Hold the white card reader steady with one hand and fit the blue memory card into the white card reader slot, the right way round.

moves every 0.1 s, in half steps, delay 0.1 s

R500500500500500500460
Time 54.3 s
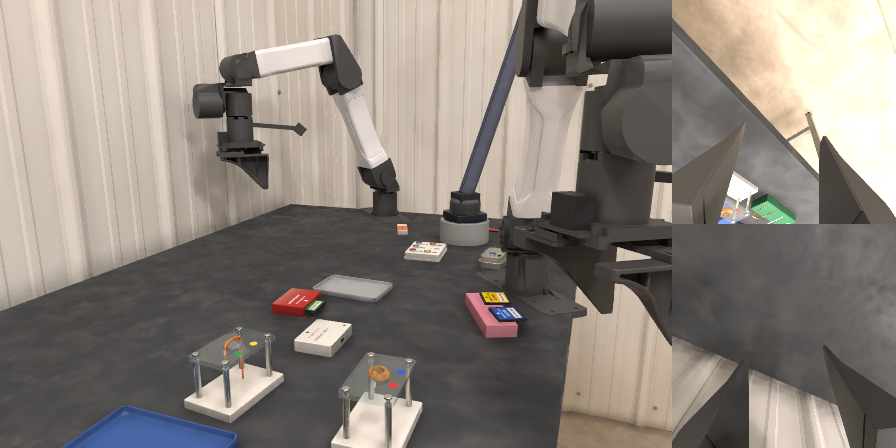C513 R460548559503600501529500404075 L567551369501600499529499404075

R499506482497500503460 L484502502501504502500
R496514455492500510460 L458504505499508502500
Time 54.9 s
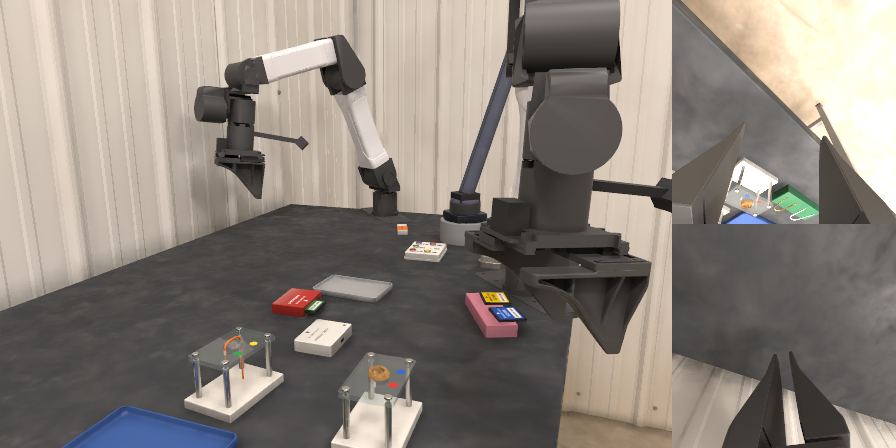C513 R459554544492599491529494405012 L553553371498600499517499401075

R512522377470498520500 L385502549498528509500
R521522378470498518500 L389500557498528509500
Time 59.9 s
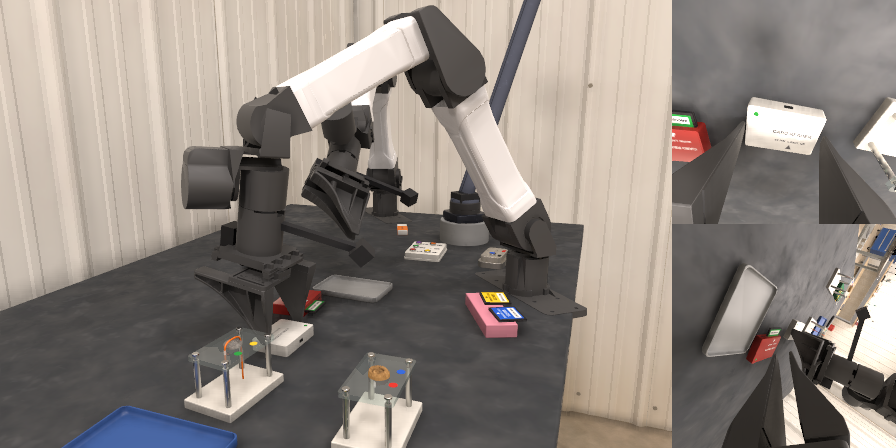C513 R507554465486555417542428445012 L484572414491599506457501410075

hold
hold
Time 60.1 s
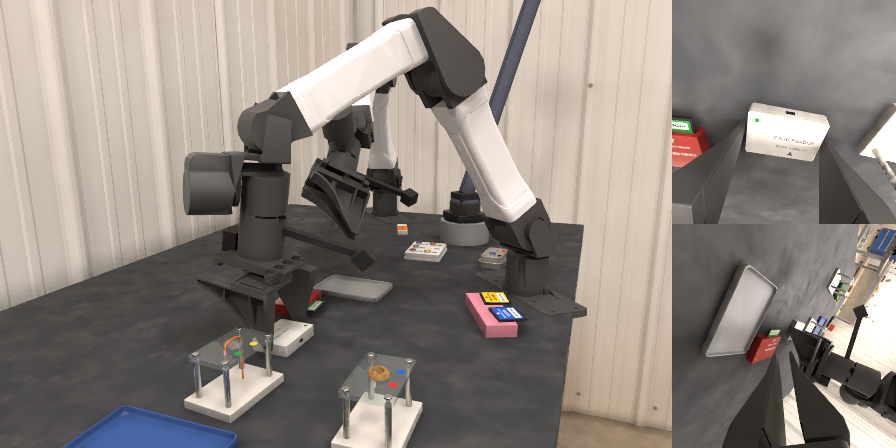C513 R507554465486555417542428445012 L484574414491599506457502410075

L503514503
hold
L503514503501498496490
hold
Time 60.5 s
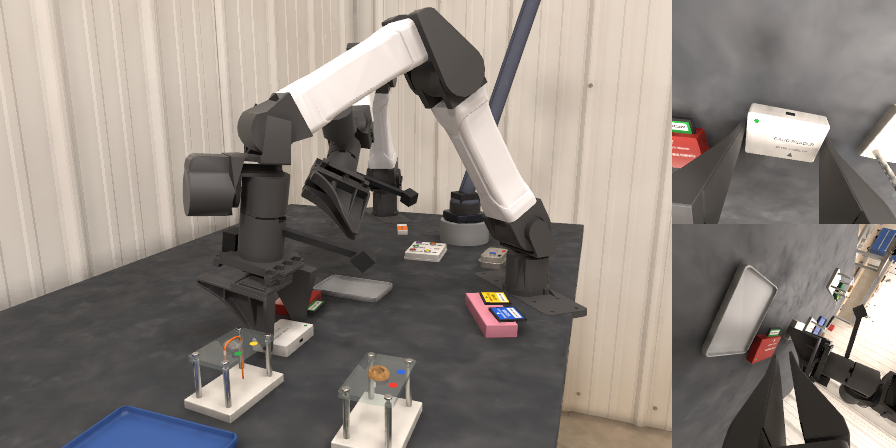C513 R507554465486555417542428445012 L484574414491599506457501410075

hold
hold
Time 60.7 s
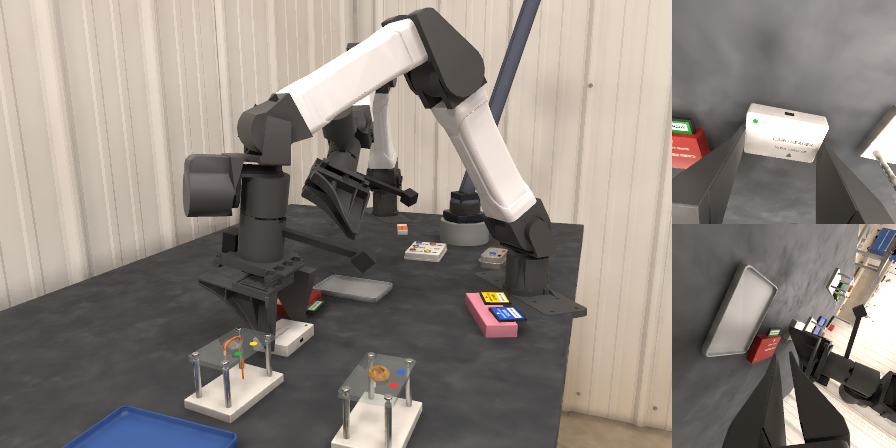C513 R507554465486555417542428445012 L484574414491599506458502409070

L503512503501498498495
L506504500499486498500
L510496499496470501500
L513494503496452501500
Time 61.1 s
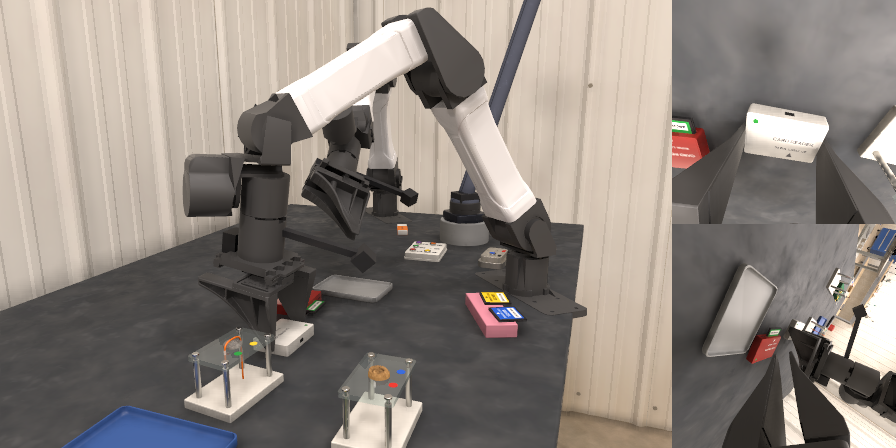C513 R507554465486555417542428445012 L485574414491599506460502408070

L518494504496440501500
L515494502496434501500
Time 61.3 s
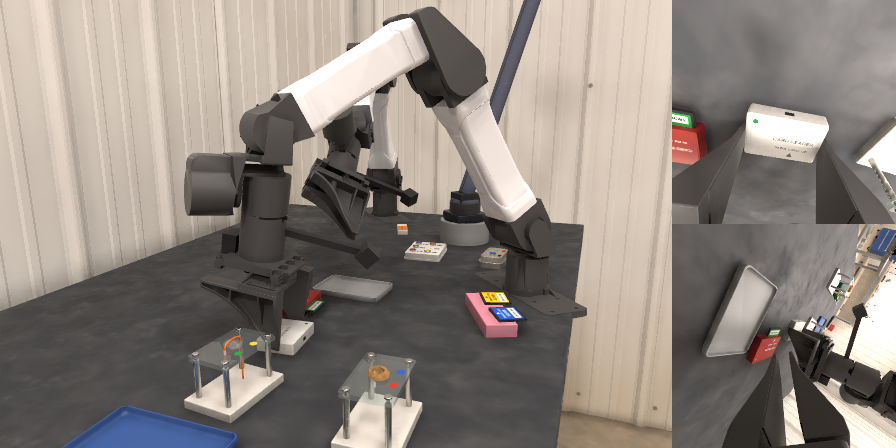C513 R507554465486555417542428445012 L486574415491600503473501404070

L517492502496430501500
L519492501496430501500
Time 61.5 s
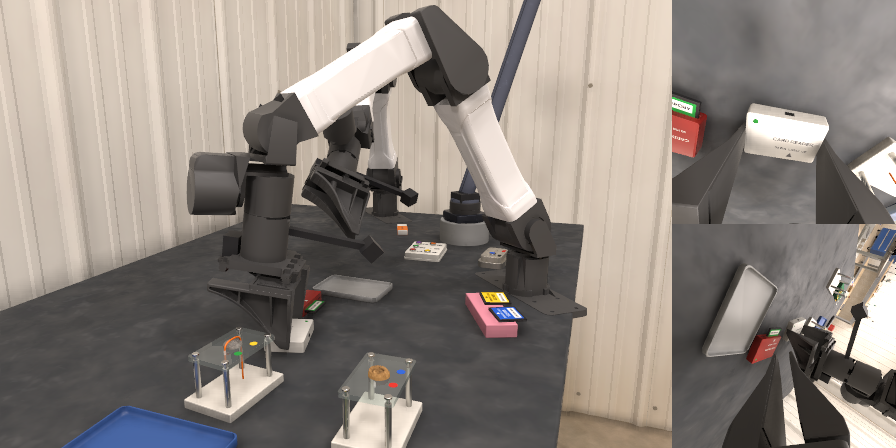C513 R507554465486555417542428445012 L487574415490600501493500400070

L519492501496430501500
L517492502494430502500
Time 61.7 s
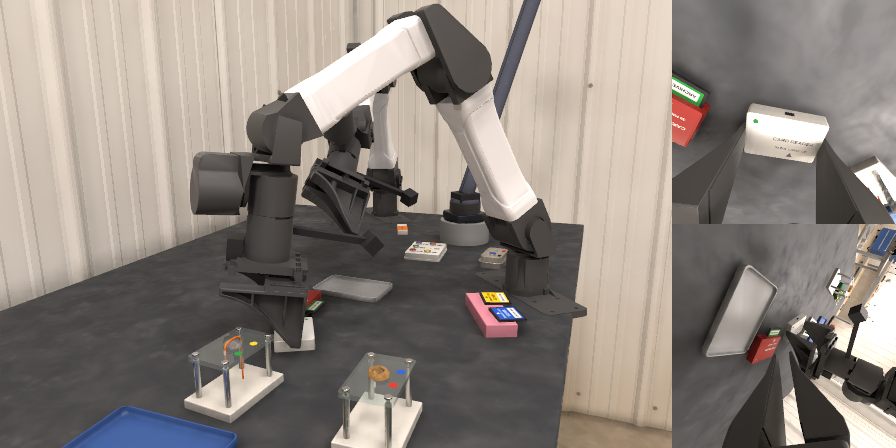C513 R507554465486555417542428445012 L488574416491600498516499401070

L513492501494430502500
L515492502495432503500
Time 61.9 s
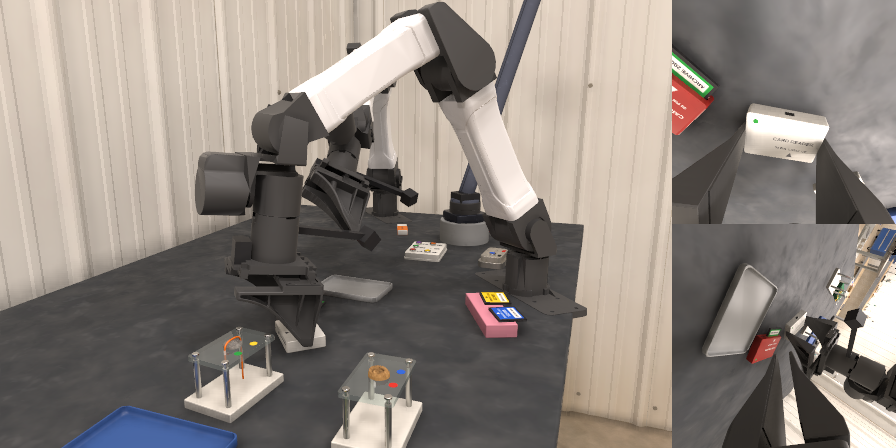C513 R507554465486555417542428445012 L490574416492600495537498407070

L515492502495432503500
L519492503496432501500
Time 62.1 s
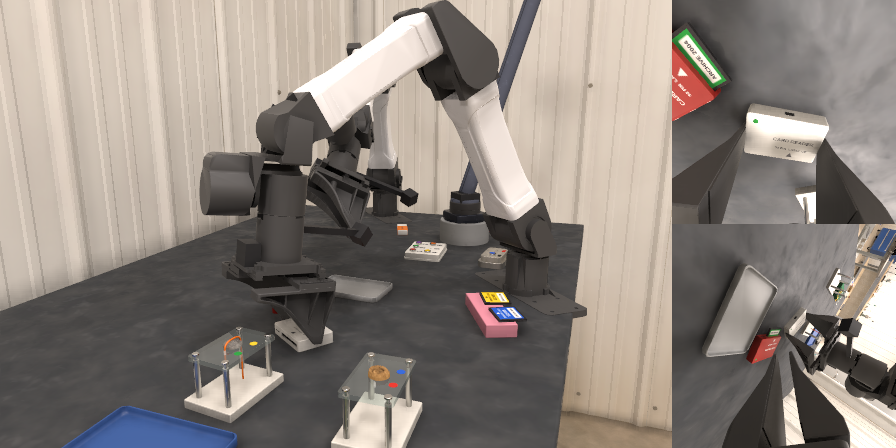C513 R507554465486555417542428445012 L491574417493599492557497418070

L518492506496430499500
L518494506496430499500
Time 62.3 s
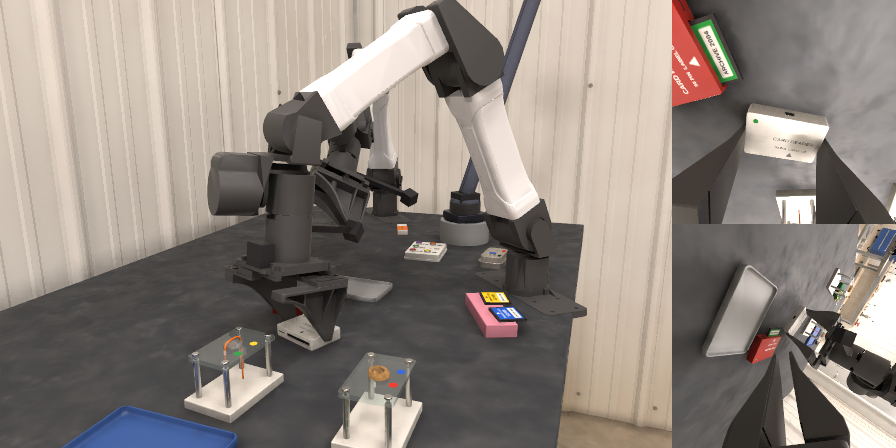C513 R507554465486555417542428445012 L492574418495599490573497432070

L520494505496432499500
L522494504496432499500
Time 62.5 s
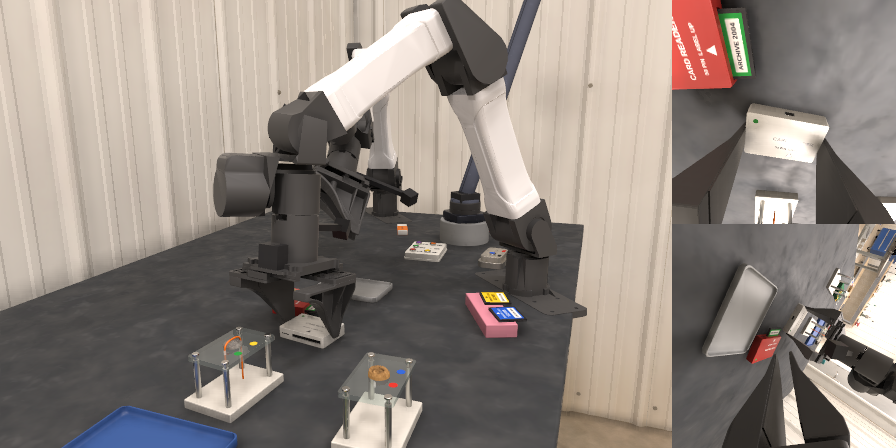C513 R507554465486555417542428445012 L493574419498599488586496450070

L522494504496432499500
L521494503496430499500
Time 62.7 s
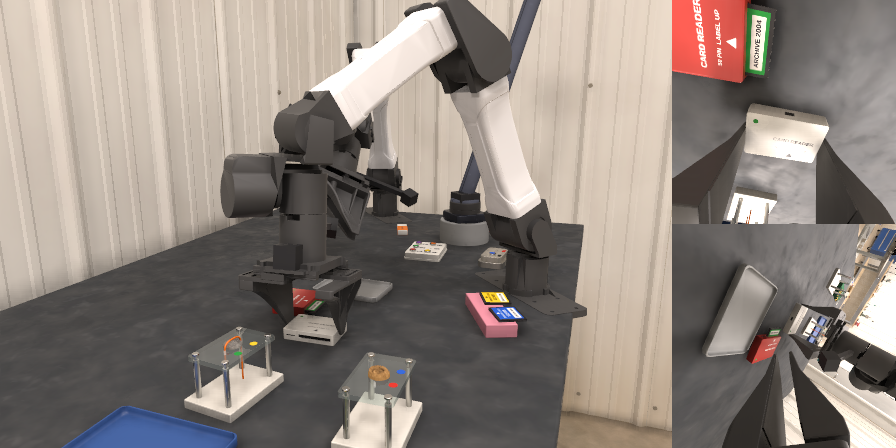C513 R507554465486555417542428445012 L495574419501599487595495470070

L521494501496432499500
L521494503496432499500
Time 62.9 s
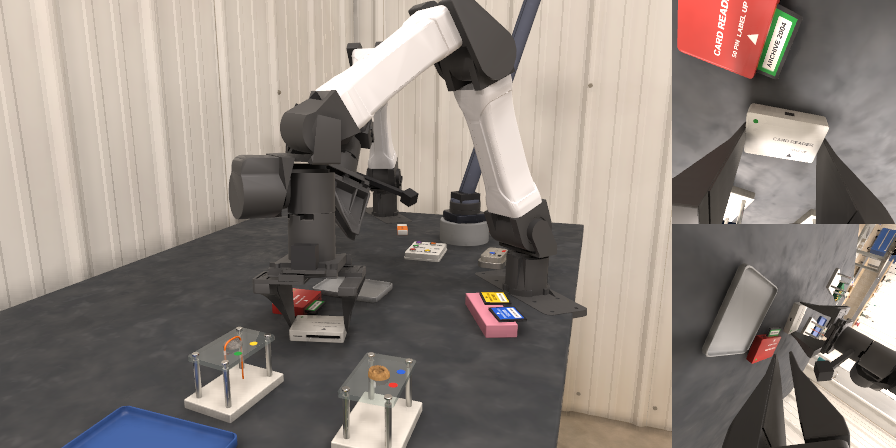C513 R507554465486555417542428445012 L496574420504599487599495491070

L522496504496432499500
L520496505496430499500
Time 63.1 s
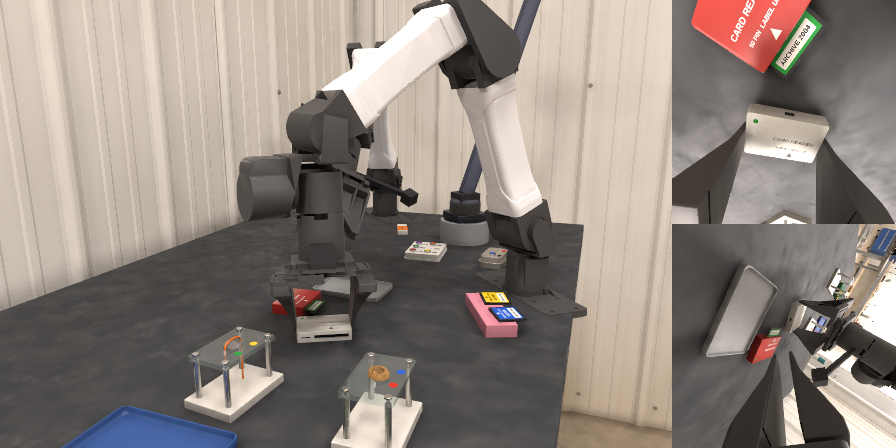C513 R507554465486555417542428445012 L497574420507599487599495513070

L519496503495432497500
L519496501495444497500
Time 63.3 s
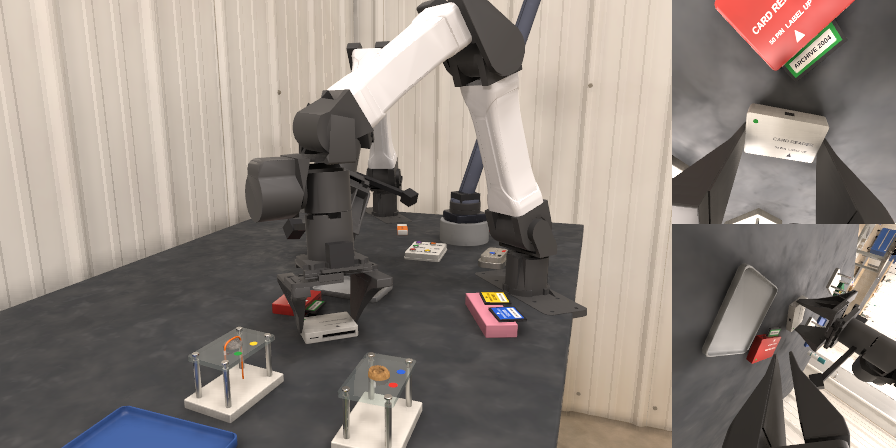C513 R507554465486555417542428445012 L498574421509599488594495535070

L518496499496458499510
L515496500498474499500
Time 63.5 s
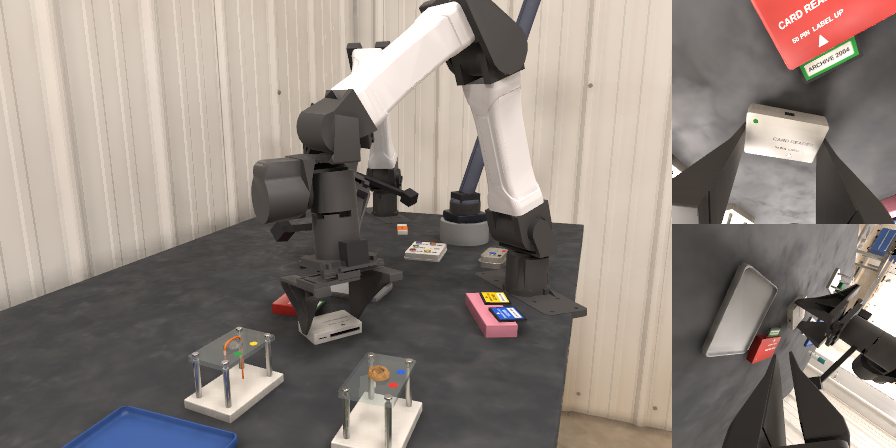C513 R507554465486555417542428445012 L499574421512599489585495552070

L512496499
hold
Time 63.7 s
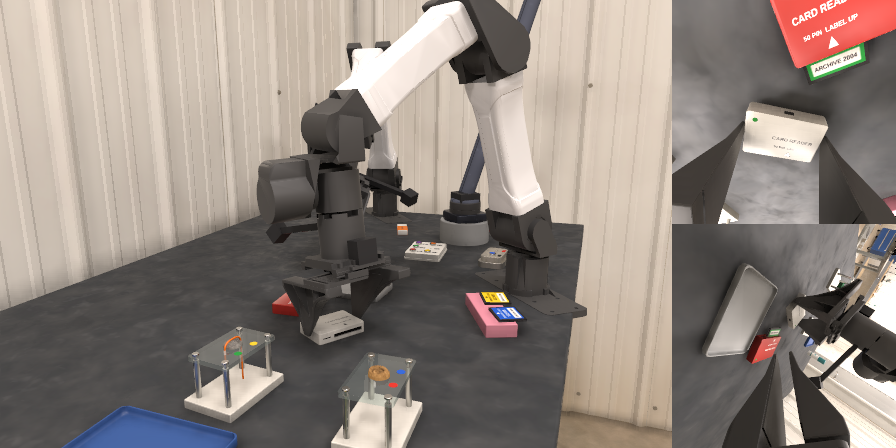C513 R507554465486555417542428445012 L500574421513599489580496560075

L506492498
L501476496499498502500
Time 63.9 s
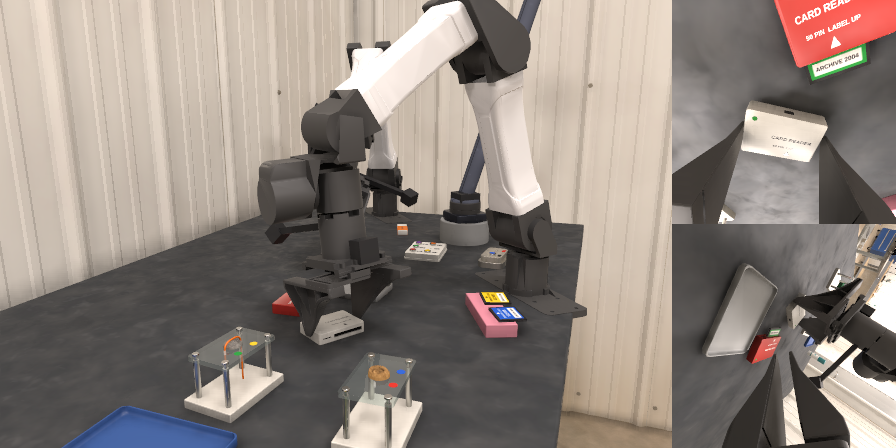C513 R507554465486555417542428445012 L500574421514599489579496561075

L495454491497500505500
L500430492500506506500
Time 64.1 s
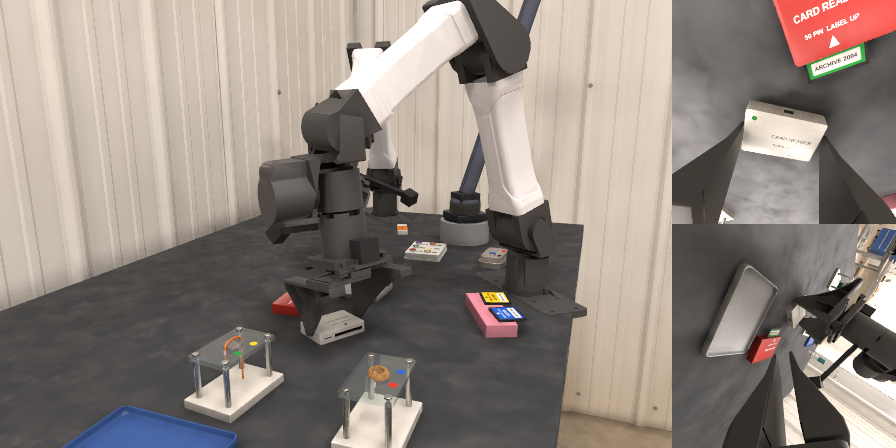C513 R507554465486555417542428445012 L501573421514598490579495561075

R503494495498500499500 L515418496505516505500
R496504476499504498500 L553422496514534505500
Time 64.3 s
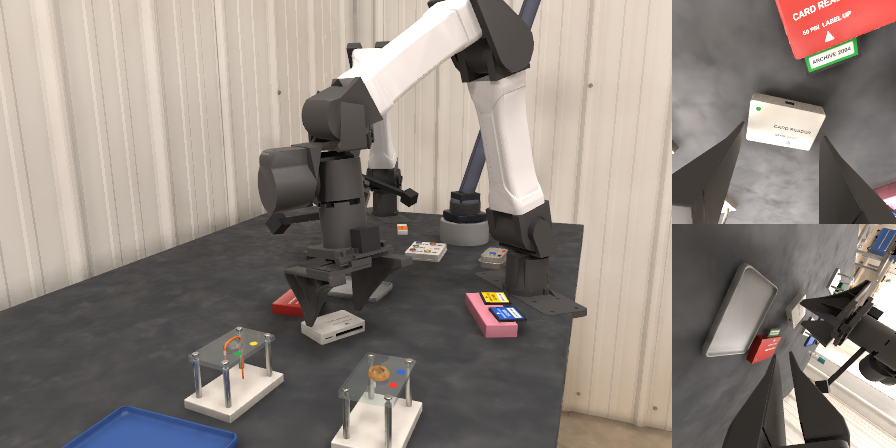C513 R507554465486555417542428445012 L501569421513599490580496560075

R485514452500508500500 L588434495522550504500
R475518422500512500500 L602446495523560508500
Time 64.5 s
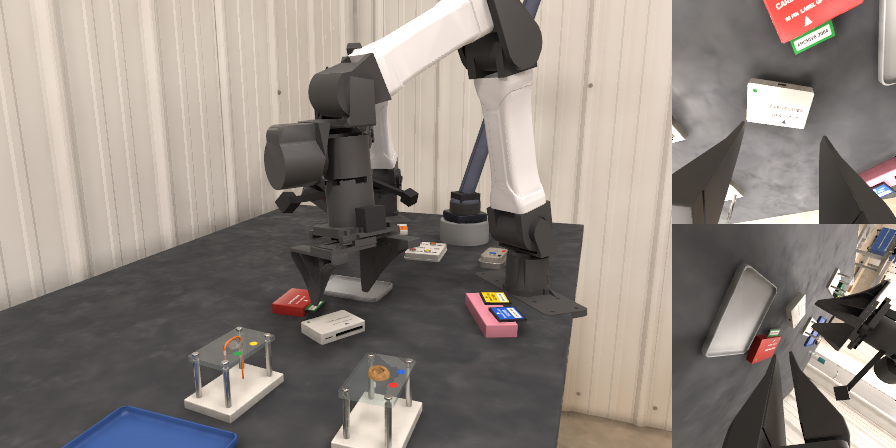C513 R506554464486555417541428445012 L505562421512599493585494552075

R471520406502514499500 L606458503522564511480
R471524400501516498500 L604466509520566513500
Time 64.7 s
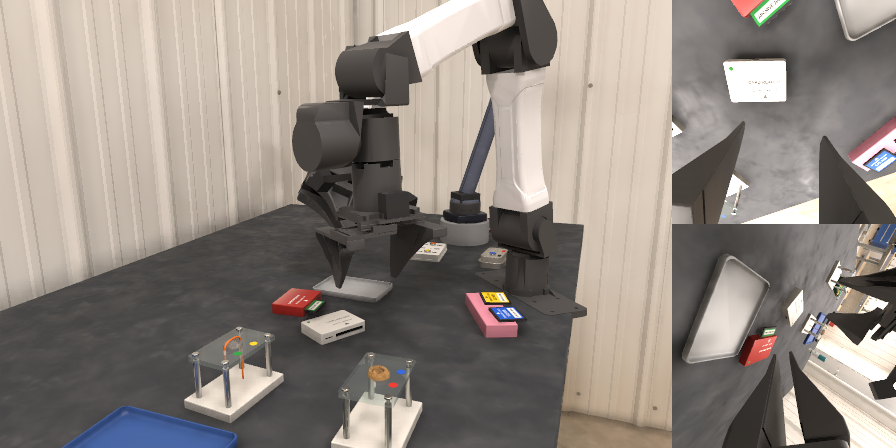C513 R504555457482554418540427444012 L514557419508600497594493534075

R474530403501516498500 L604472509517568516500
R480536418502516499500 L602480508513566519500
